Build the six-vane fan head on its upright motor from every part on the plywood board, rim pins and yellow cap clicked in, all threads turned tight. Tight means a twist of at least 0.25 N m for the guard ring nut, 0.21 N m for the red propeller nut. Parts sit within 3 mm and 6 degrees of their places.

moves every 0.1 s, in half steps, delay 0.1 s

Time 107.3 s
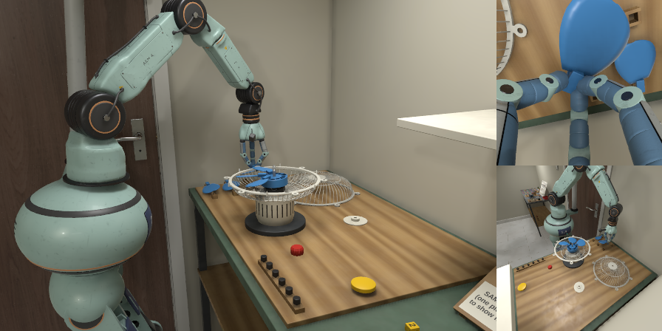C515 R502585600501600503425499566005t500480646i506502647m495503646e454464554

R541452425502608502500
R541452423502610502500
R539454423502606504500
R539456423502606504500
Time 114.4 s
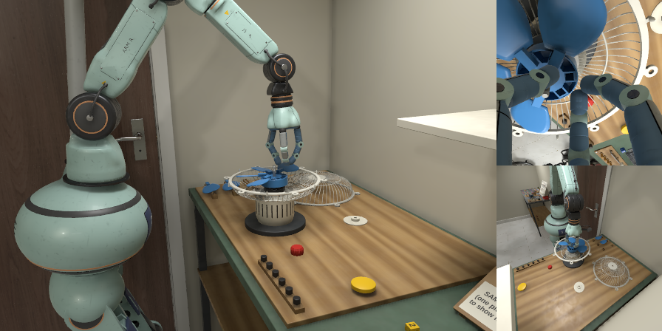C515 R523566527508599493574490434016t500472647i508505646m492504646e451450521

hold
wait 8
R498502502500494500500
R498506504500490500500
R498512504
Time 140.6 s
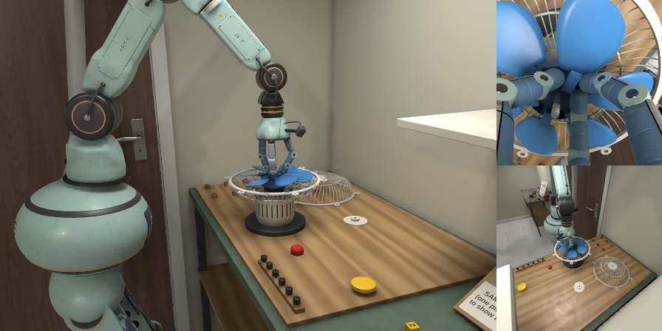C515 R514570518502600494405500469014t500475646i509503645m491505648e450449517

R492472497503498524500t500499500i500502501m500500499
R490484497503496518500
R490498499m501499499
R492510499t500499500
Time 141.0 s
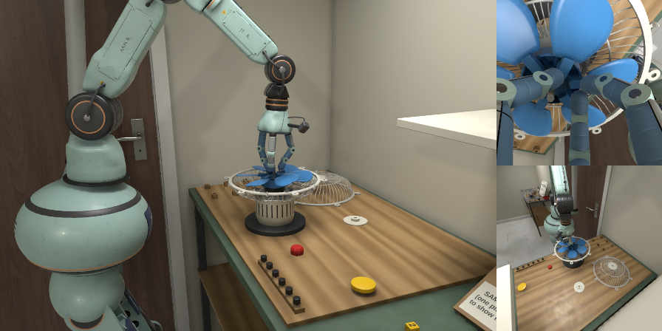C515 R511567518490599496406490467015t500474646i509505646m491505647e451450517

R498518500
R504524500
R504526498
R500530496t500497502
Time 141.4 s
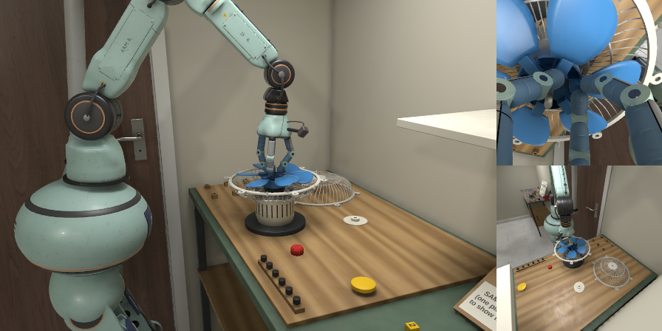C515 R512570518491600497406491467014t500476645i509505646m491505647e453451517

R498532494t500496504
R498526494t500493505
Rt500490506
R496522494t500485507m498499501
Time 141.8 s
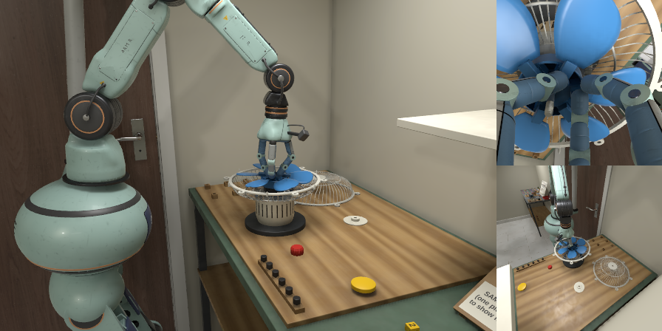C515 R512572518493600497406492467011t500479645i509505646m492505647e454451517

Rt500481506
R496522494t500477506m499500500
R496508496496504506500t500475505m501501499
R496494498496506506500t500474504
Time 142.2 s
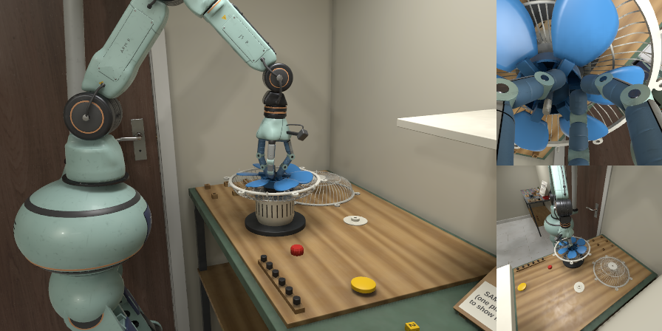C515 R511571517492600497406492468016t500472647i509505646m491505647e453451516

R500482500t500479503
R500466502t500509498
R502462500500498500500t500518497
R504466498500496500500t500518497m499500501
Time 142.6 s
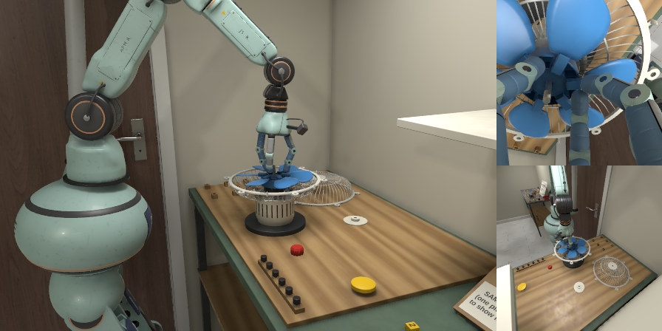C515 R511565517491600497406490469022t500463649i509505646m492505646e450449516

R504480498
Rt500504499
Rt500502499
hold
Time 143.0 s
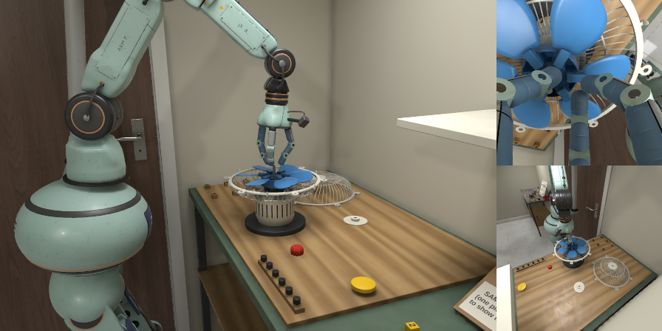C515 R512563517490599496406490468016t500473646i509505646m491505647e449448516

Ri500500501
Rt500492503i508505504m492505503
Rt500476505i528517507m472516506
Rt500459503i541524505m455526504
Rt500457498i548528498m456525500
Rt500469495i537521494m468518496
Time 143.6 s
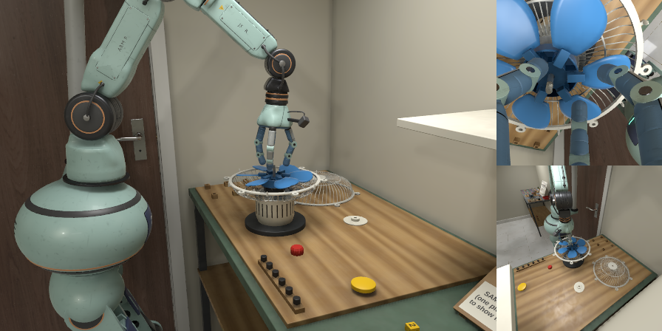C515 R512563517490599496406490468085t500442652i540523654m459524654e449448516

Rt500484496i524514493m477513493
Rm486508495
Rt500499500
Rt500499500i502501499
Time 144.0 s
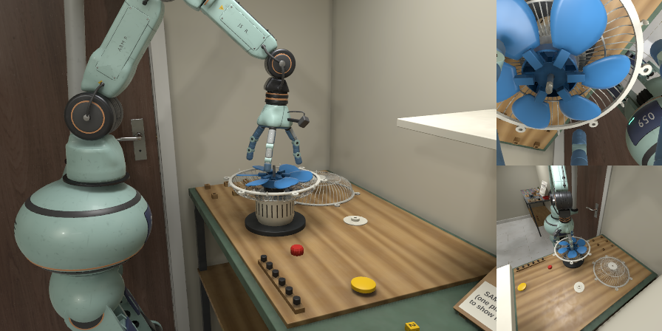C515 R512563517490599496406490468142t500419647i570541647m431540647e449448516

hold
R502500500t500505500i495497500m505497500
R514498501t500512500i490494500m510494500
R526498504i490494500m510494500
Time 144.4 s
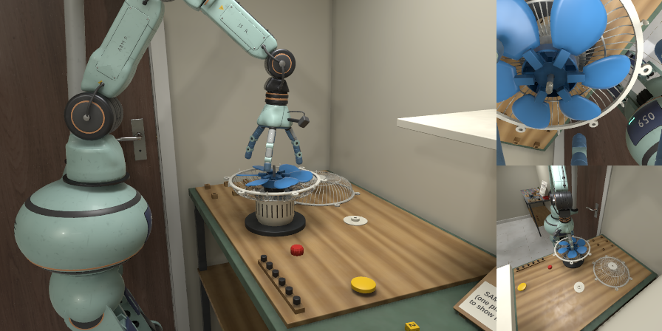C515 R512563517490599496406490468140t500422647i568539647m432539647e450449516

R536498506t500509499i491494499m509495499
R542498505502500498500t500506500i491494500m509495500
R551498507502500496500t500505500i490494500m510494500
R559498508t500506500i489494500m510494500
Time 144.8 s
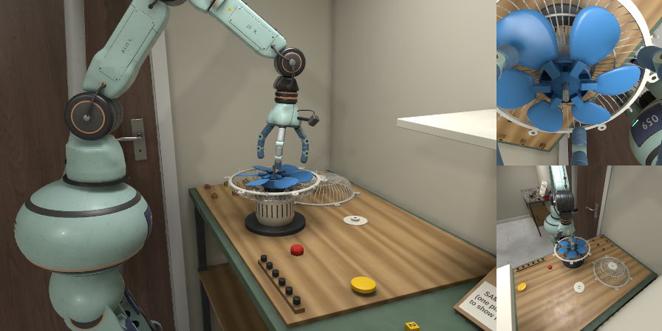C515 R521562518491600497406491468113t500434647i555531647m445532647e456453517

R565500510500500496500t500507500i490494500m510494500
R567502510502500496500t500508500i490494500m510494500
R567504510502500496500t500508500i490494498m510494499
R567506508t500508500i489494494m510494495
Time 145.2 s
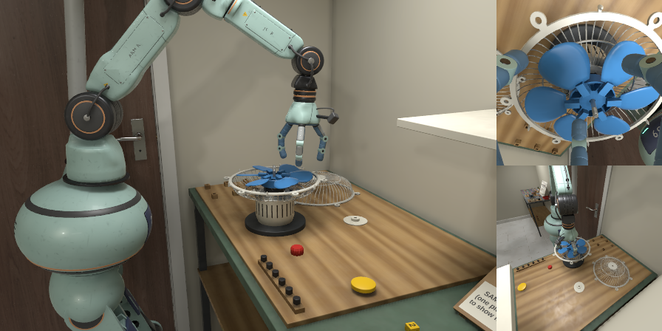C515 R535562520493600498406493468088t500442647i543524647m457525647e464460517

R567512510502498496500t500509499i489494490m510494490
R567516510t500509499i489494488m511494487
R567518510502500496500t500511495i490495492m510494491
R565522510502500494500t500512491i492495495m509495495
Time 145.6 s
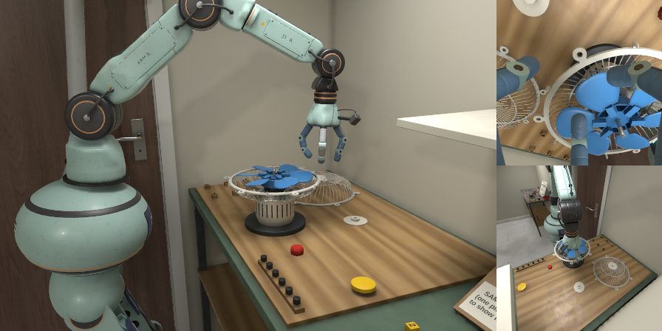C515 R550564523495600499406495467059t500453646i528516635m471517635e474471518

R559532508t500512489i498499499m503498499
R553540507500500496500t500513490i497498499m504498499
R551546507500500496500t500510495i498499500
R547548507502500496500t500507498
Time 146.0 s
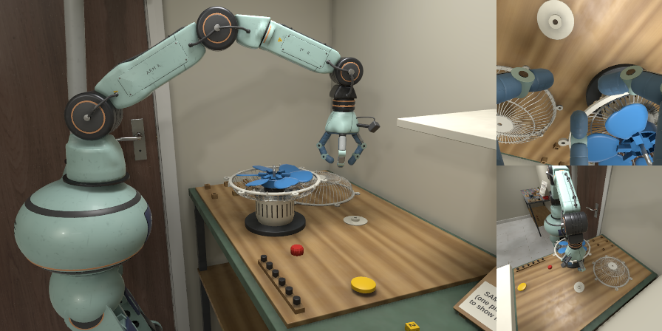C515 R562571524498600499406497467040t500470634i523513633m477513633e483485519

R536556506t500499502i492496496m508496496
R528562502t500494502i499500500m501500500
R522564503500500498500t500502499i501501501m499501501
R518562503
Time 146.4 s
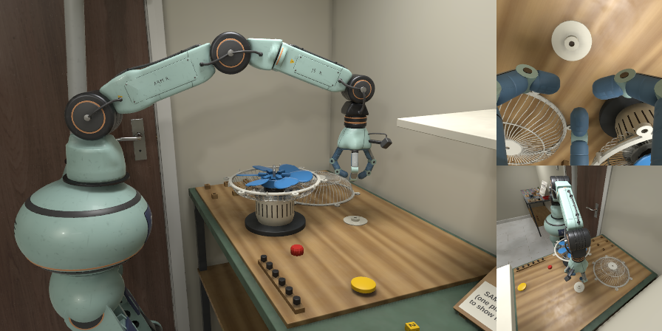C515 R570584525499600500406499467033t500470635i519511631m481511631e489499519

R512562501i502501501m498501501
R508562501500500498500
R504552500
R502546500
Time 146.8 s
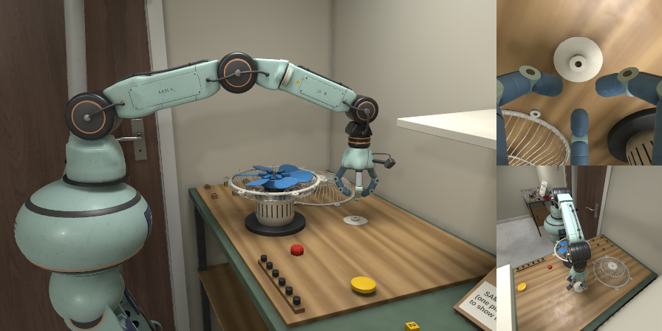C515 R573597526499600500406499467034t500475633i521513633m479513633e491508519

R500536500
R500530500
R500518500
hold
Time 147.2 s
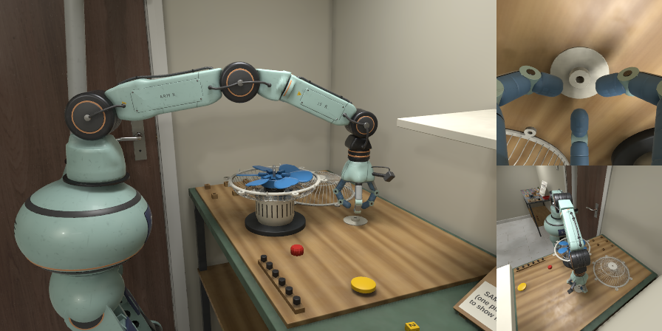C515 R573605526499600500406499467034t500475633i521513633m479513633e492513519

hold
hold
R498514500502500498500
R496530500
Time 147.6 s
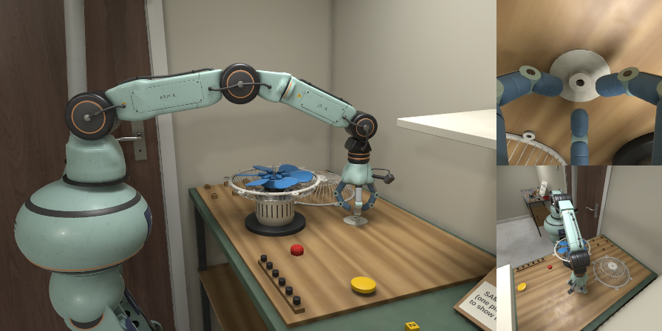C515 R573606526500600500406500467034t500475633i521513633m479513633e492512519

R496536500
R500530500
R500516500
R500506500
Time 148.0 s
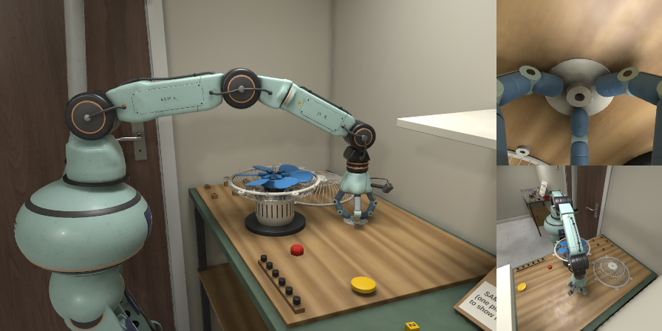C515 R572612526501600500406501467033t500475632i521512632m479512632e493516519

hold
hold
Rt500504500i496498500m504498500
hold
Rt500504500i496498500m504498500
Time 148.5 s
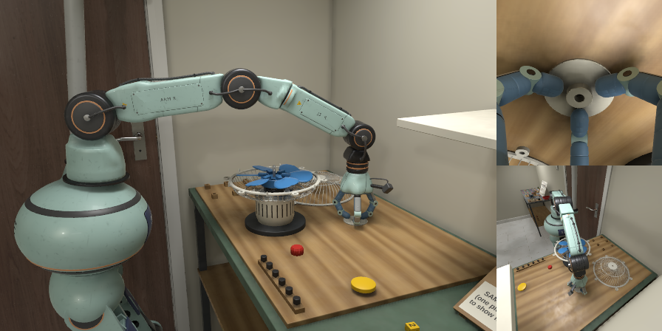C515 R572612526501600500406501467030t500477632i520512632m480512632e493516519

Rt500503501i496498501m504498501
Rt500503501i497498501m503498501
Rt500503500i496497500m504497500
Rt500501500i501500500m504497500
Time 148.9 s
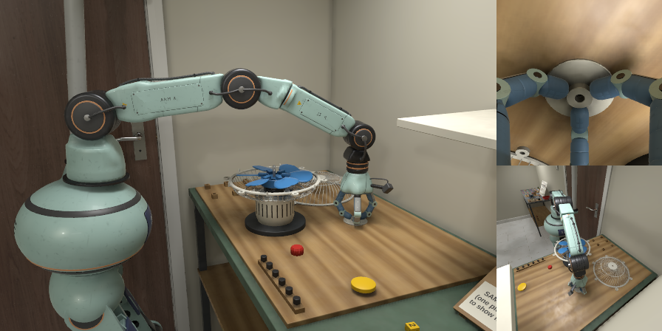C515 R572612526501600500406501467021t500481633i516509633m485509633e493516519

Rt500500499i498498499m502499499
Rt500503498i495497497m504497497
Rt500505497i492496495m506496495
R500500500
R500476500i493497496m506497496
R500446500t500504498
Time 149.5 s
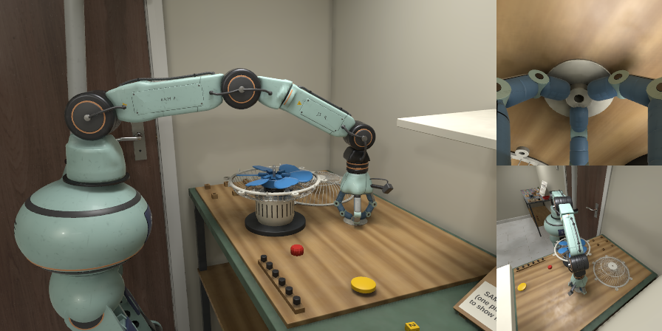C515 R572610526501600500406501467019t500482632i515508632m486508632e492514519

R494414502
R486392507
R467384516
R447390523
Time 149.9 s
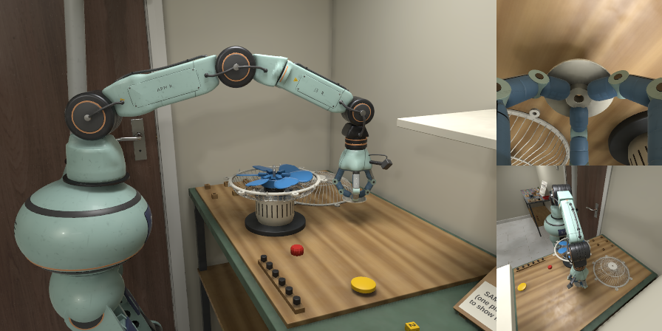C515 R569589528501600501406501467019t500482632i515508632m486508632e488496520

R432398528
R420408533
R410416530
R401428520
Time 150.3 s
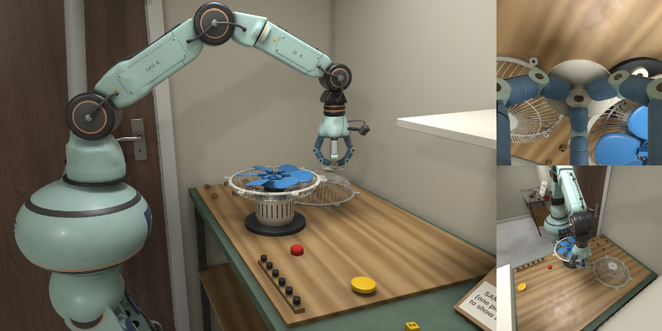C515 R552569534502600500406502467019t500482632i515508632m486508632e473471523

R390450503
R381472485
R384496469
R393512461
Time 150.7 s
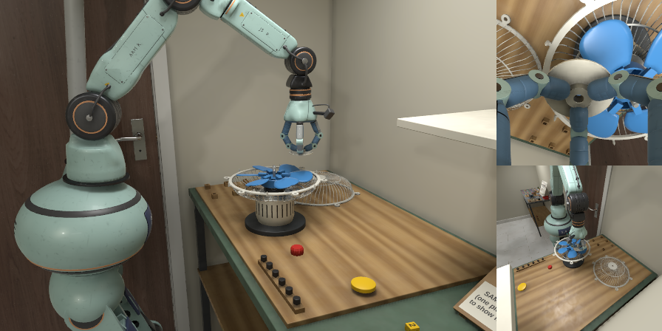C515 R527562531502600501406502467019t500482632i515508632m486508632e455453521

R418520467
R444522477
R473514488
R494506496
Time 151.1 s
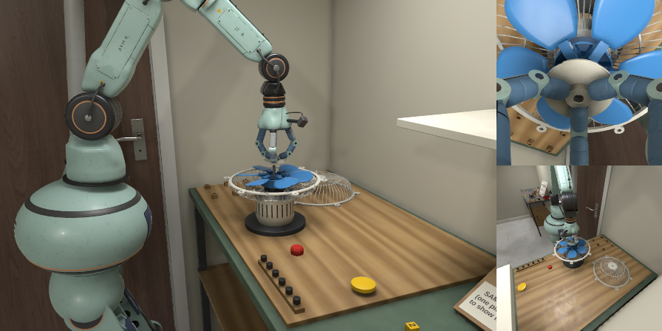C515 R514566526501600501406501467019t500482632i515508632m486508632e448448519

hold
hold
R500500500
R500504500
R498510500500500498500
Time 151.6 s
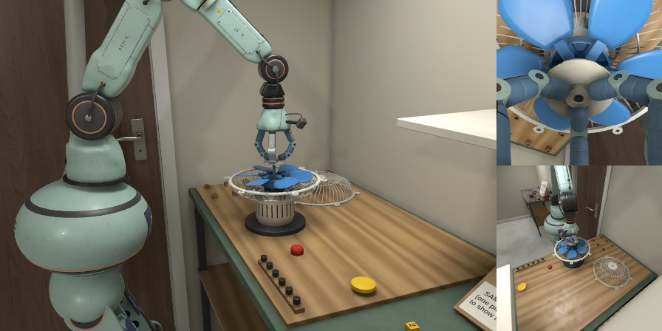C515 R514566526501600500406501467019t500482632i515508632m486508632e449448519

R498512500
R500512500
R500512500
R500512500
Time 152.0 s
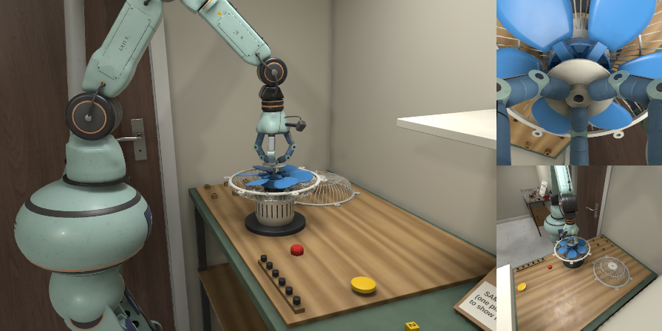C515 R514569526501600500406502467019t500482632i515508632m485508632e450449519

R500512500
R500512500
R500510500
R500510500
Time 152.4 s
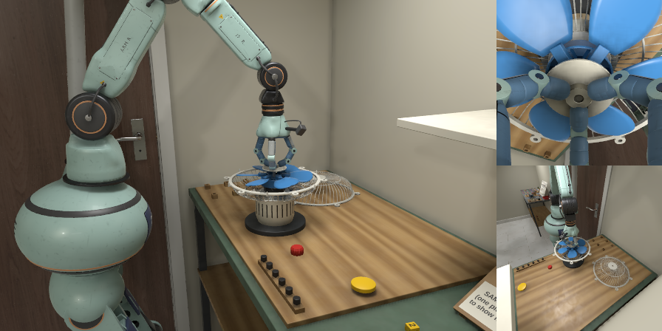C515 R514571526501600500406501467018t500482632i515508632m485508632e451450519

R500512500
R500512500
R500500500i494497497m506498497
hold
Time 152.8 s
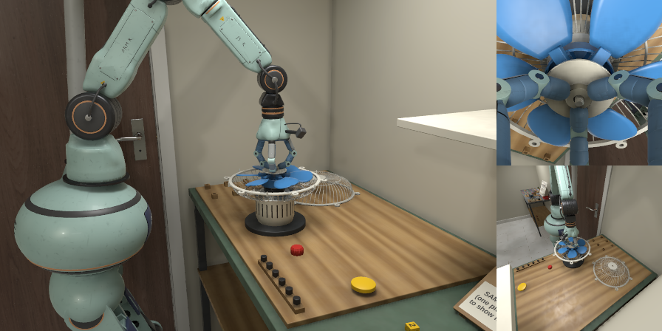C515 R514573526501600500406502467018t500482632i515508631m485508631e452450519

hold
hold
hold
hold
R500490500
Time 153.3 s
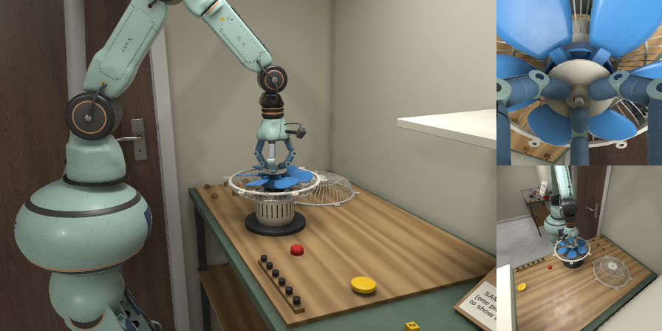C515 R514573526501600500406502467019t500482632i515509632m486509631e452450519

R500478500
R500474500
R500478500
R500486500
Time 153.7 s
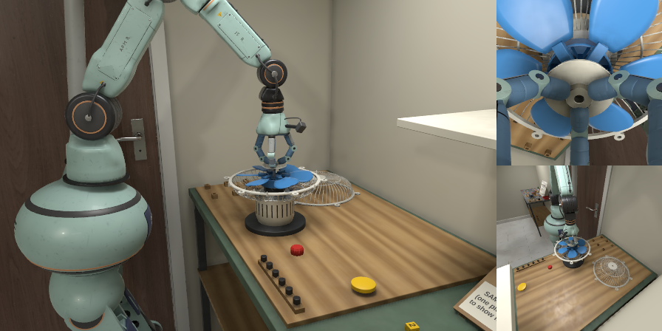C515 R514568526502600500406502467019t500482632i515509632m486509631e449448519

hold
hold
hold
R500502500
hold
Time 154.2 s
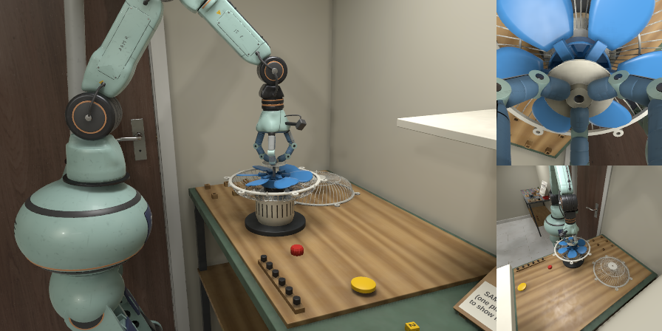C515 R514567526502600500406502467019t500482632i515509632m486509631e449448519

R500504500
R500508500
R500512500
R500512500
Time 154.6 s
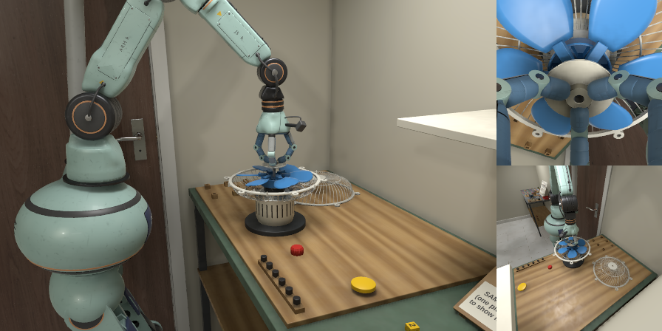C515 R514569526501600500406502467019t500482632i515509632m486509631e450449519

R500512500
R500512500
R500512500
R500510500
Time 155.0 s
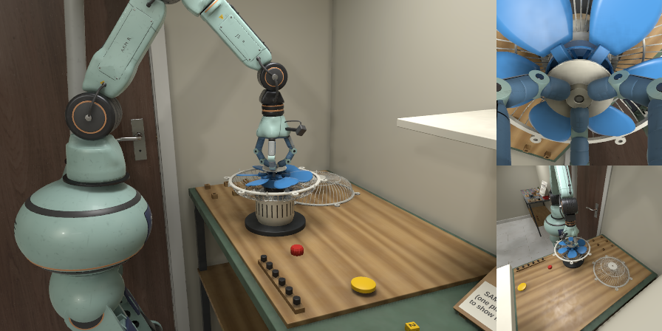C515 R514572526501600500406502467019t500482632i515509632m486509631e451450519

R498512500
R498512500
R500512500
R502510500
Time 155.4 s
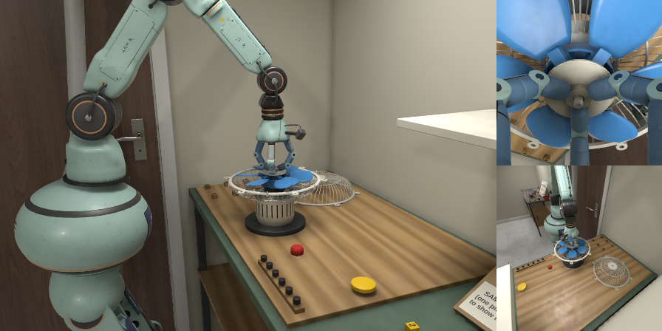C515 R514574526501600500406501467019t500482632i515509632m486509631e452451519

R502506500
R500500500
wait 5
Rt500503498i495498498m504498498
R500494500t500501500i499499500m501499500
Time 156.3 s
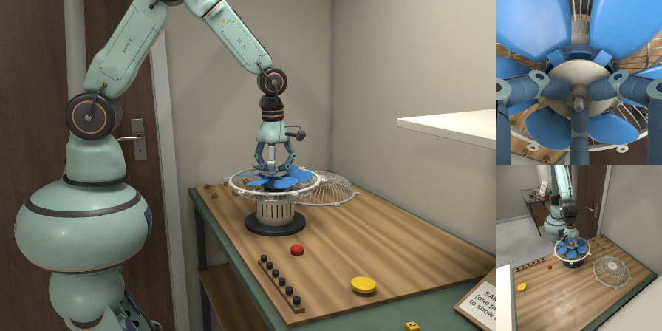C515 R514574526501600500406502467019t500482632i515509632m486509631e453451519

R500476500t500499500i501501500m499501500
R502458500t500496500i503502500m497502500
R500448500t500494500i505503500m495503500
R500448500t500491500i509505500m491505500
